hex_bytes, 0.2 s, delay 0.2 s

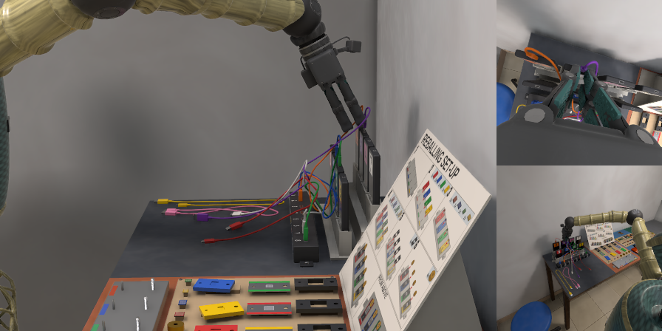R 198 301 1634, 44 90 -2, -4 0 -100, 10. Base. Camera 521, -1 23 97, 100 3 0

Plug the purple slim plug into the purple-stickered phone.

7D17FF844800800800F28800800800
